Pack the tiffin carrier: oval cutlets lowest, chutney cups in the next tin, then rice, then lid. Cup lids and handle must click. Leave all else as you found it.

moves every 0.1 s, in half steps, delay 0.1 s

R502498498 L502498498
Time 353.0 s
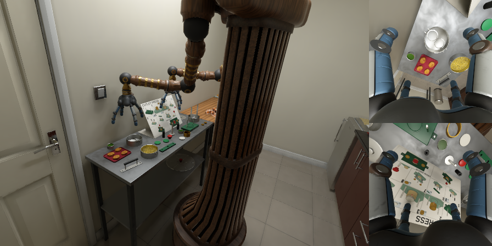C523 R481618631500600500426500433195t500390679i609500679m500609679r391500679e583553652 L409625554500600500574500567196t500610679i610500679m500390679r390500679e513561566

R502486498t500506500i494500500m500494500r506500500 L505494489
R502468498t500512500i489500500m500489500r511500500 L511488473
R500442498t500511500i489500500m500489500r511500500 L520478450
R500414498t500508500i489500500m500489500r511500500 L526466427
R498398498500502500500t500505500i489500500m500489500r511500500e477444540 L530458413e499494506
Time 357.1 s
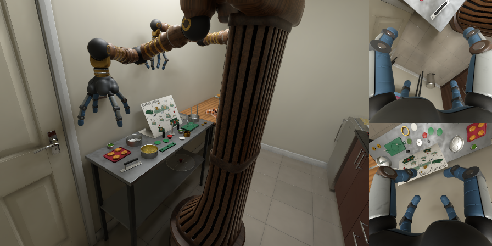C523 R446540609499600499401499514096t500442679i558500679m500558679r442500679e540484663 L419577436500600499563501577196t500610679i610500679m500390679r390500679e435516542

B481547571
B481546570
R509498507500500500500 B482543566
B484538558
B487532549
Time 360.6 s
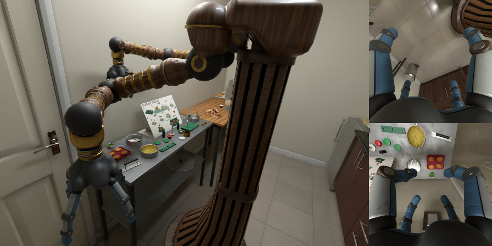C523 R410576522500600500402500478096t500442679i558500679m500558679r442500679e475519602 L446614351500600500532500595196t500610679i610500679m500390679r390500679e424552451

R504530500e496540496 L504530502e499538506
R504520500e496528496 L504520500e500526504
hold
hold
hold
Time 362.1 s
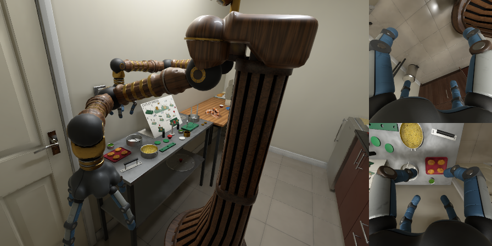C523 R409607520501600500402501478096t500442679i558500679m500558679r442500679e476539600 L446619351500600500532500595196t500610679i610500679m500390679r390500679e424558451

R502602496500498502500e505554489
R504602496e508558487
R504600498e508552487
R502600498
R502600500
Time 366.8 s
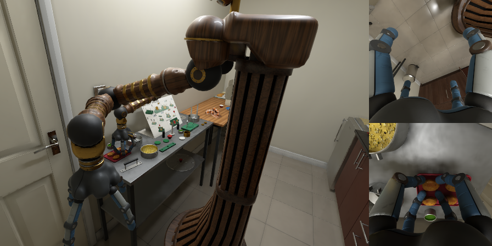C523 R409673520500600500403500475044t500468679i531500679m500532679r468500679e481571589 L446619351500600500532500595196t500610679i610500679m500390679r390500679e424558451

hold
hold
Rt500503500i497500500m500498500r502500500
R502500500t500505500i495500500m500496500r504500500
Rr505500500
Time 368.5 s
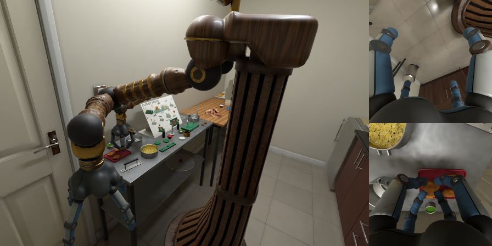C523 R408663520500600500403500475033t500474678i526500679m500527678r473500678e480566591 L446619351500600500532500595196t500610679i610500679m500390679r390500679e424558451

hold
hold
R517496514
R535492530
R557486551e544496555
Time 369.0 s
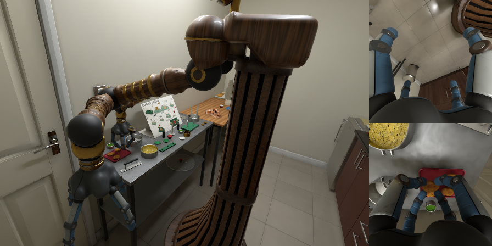C523 R410662522500600500403500475033t500474678i526500679m500527678r473500678e483566595 L446619351500600500532500595196t500610679i610500679m500390679r390500679e424558451

R575482565i498500499e558488571
R580480572498502500500e570490574
R580480574e575490569
R578480577500502498500e577486565
R578480577e578482561
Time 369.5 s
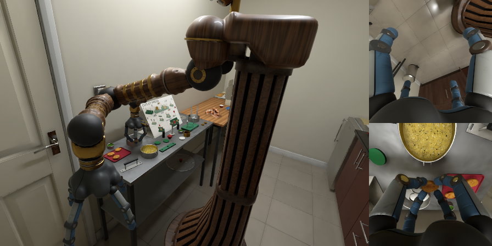C523 R428657539499600499403499475033t500474678i526500679m500527678r473500678e499563612 L446619351500600500532500595196t500610679i610500679m500390679r390500679e424558451

R578482577e580478557
R576482579500502498500e582474554
R573480581
R571480583
R569480584500502498500
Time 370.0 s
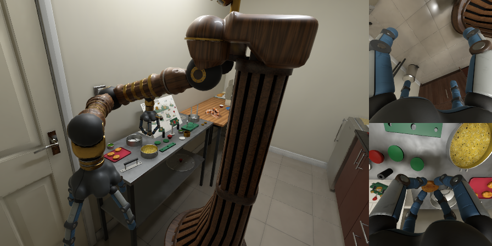C523 R448652561499600500403499477033t500474678i526500679m500527678r473500678e524557629 L446619351500600500532500595196t500610679i610500679m500390679r390500679e424558451

R567480582e587462534
R567480582e585458530
R565480584e588460524
R567480584500502498500e591460518
R567480584e589460512
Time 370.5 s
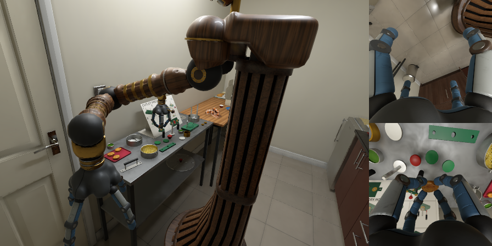C523 R469646587500600499403499478033t500474678i526500679m500527678r473500678e557544640 L446619351500600500532500595196t500610679i610500679m500390679r390500679e424557451

R565480584e588460508
R565478582500502500500e584462502
R565478584e581460497
R565480584e575456494
R565480584502502498500e574464490
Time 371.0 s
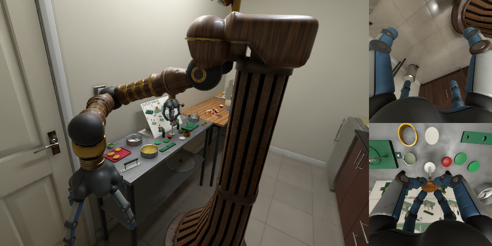C523 R485641608500600499402499479033t500474678i526500679m500527678r473500678e579535640 L446619351500600500532500595196t500610679i610500679m500390679r390500679e424557451

R565478582e570464488
R563478582e566466485
R565480582500502500500e562466483
R565480582
R563480582
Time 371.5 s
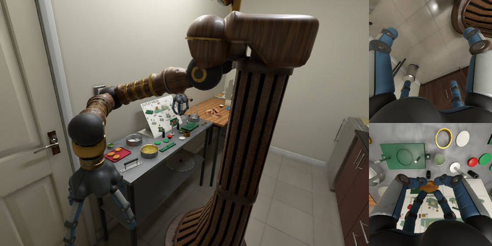C523 R503636632500600499402500480033t500474678i526500679m500527678r473500678e599525636 L446619351500600500532500595196t500610679i610500679m500390679r390500679e424557451

R561478583502502498500
R561478587e534476486
R558478589e528480487
R554478589500502500500e521490488
R552480588e515492492
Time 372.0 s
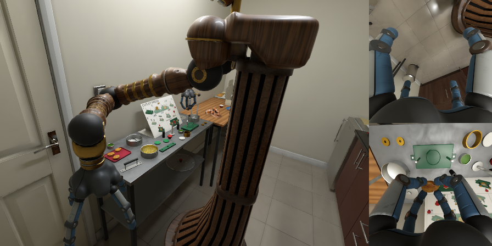C523 R520631657500600500402500481033t500474678i526500679m500527678r473500678e612518631 L446619351500600500532500595196t500610679i610500679m500390679r390500679e424558451

R550480590502502500500e506490497
R548478594e500496500
R546478592e491500505
R543488581502502498500e491510505
R536496571e487512507
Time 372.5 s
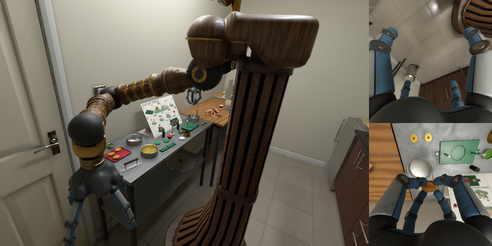C523 R535625686500600499401500483032t500474678i526500679m500527678r473500678e614518630 L446619351500600500532500595196t500610679i610500679m500390679r390500679e424557451

R522512541e489514505
R509520511e487516507
R502514498e494512503
Re494500503
hold
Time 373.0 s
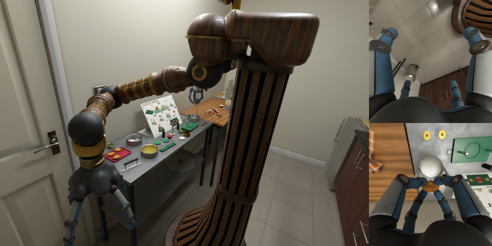C523 R539629694501600500401500483032t500474678i526500679m500527678r473500678e613520631 L446619351500600500532500595196t500610679i610500679m500390679r390500679e424558451

hold
hold
hold
R500496496500500502500
R499496494
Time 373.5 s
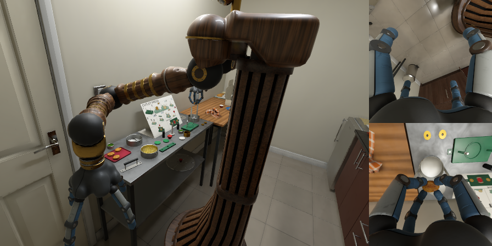C523 R538629694500600500401500483032t500474678i526500679m500527678r473500678e612520631 L446619351500600500532500595196t500610679i610500679m500390679r390500679e424557451

hold
hold
hold
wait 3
R500510498502500504500
R498524500505500509500
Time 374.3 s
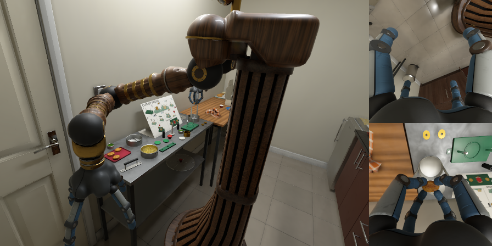C523 R538629694499600500401499483032t500474678i526500679m500527678r473500678e613520630 L446619351500600500532500595196t500610679i610500679m500390679r390500679e424557451

R496546502512500515500
R492564501515500524500e528536481
R492574499517500528500e517506490
R494576501519502528500e508496497
R498576498517502524500e504508496
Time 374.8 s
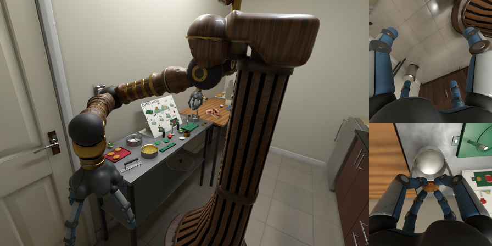C523 R535645695481597512403483482032t500475678i526500679m500527678r473500678e618526627 L446619351500600500532500595196t500610679i610500679m500390679r390500679e424557451

R500572496514500522500e502522496
R502562498509500513500e496532498
R502556496e490538501
R502536498e490526501
R500522496502500500500e492518503
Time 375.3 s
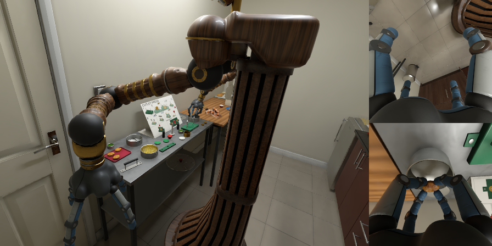C523 R535664695469593519406472481032t500475678i526500679m500527678r473500678e618533626 L446619351500600500532500595196t500610679i610500679m500390679r390500679e424557451

R502506498
hold
R502496498
hold
hold
Rt500499500i500500499m500499500r501500500
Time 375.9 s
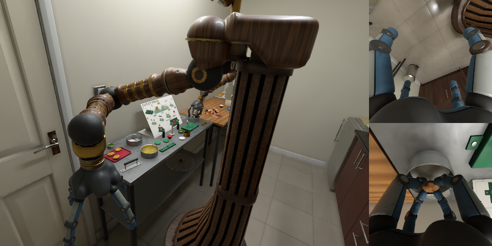C523 R535666695469593520406472481032t500475678i526500679m500527678r473500678e618535627 L446619351500600500532500595196t500610679i610500679m500390679r390500679e424558451

Rt500497500i502500500m500502500r498500500
Rt500496500i504500500m500503500r497500500
Rm500504500
Rm500502501
hold
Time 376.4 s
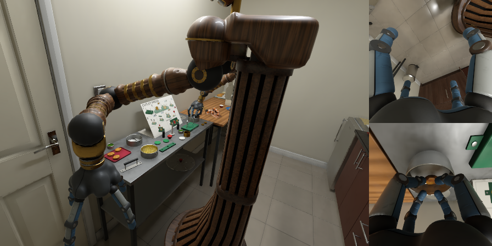C523 R535666695469593520406473481039t500471678i529500678m500529678r471500678e617535627 L446619351500600500532500595196t500610679i610500679m500390679r390500679e424558451

hold
R500478496
R500452496
R502422498e510442501
R500400496e504412504
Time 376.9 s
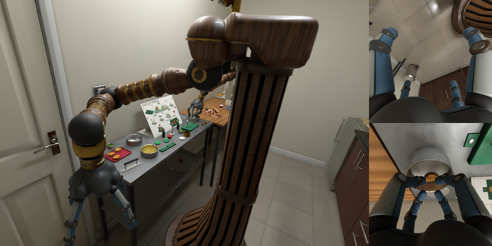C523 R535661695469593520406473481040t500470678i530500678m500530679r470500679e619531626 L446619351500600500532500595196t500610679i610500679m500390679r390500679e424558451

R497390494e498400504
R494392485498500500500e494396499
R484402464496500498500e493404495
R474416443e487414494
R465442421496498498500
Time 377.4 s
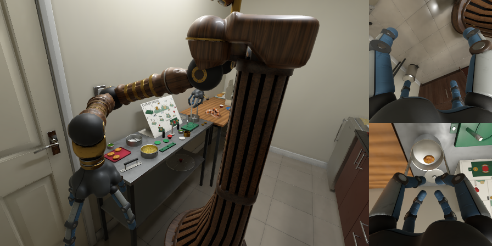C523 R532631690470593520405474482040t500470678i530500678m500530679r470500679e618498625 L446619351500600500532500595196t500610679i610500679m500390679r390500679e424558451

R459470405496498496500
R453492400496500496500
R453504400496500496500e466484514
R453508400496500496500e468498516
R449508402496500498500e472514519
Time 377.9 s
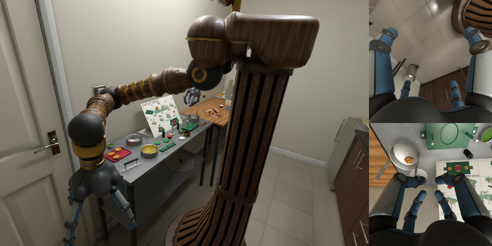C523 R520626664474595518404477482040t500470678i530500678m500530679r470500679e612490627 L446619351500600500532500595196t500610679i610500679m500390679r390500679e424558452

R447508403496500498500e467524522
R447508403496498496500
R442510405496498496500
R440510407496500496500
R438508408496500496500e432538533
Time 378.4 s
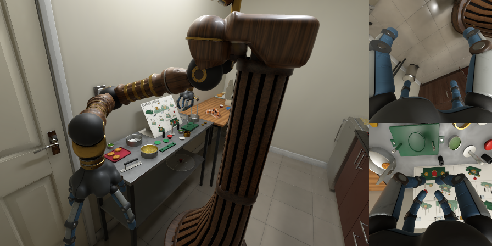C523 R506629640477596515404480482040t500470678i530500678m500530679r470500679e604497632 L446619351500600500532500595196t500610679i610500679m500390679r390500679e424558452

R438508410496500496500e426538532
R438508408496500498500e420540529
R438508408496500498500e414544526
R438508408496500496500e403548523
R438508408496500496500e397548519
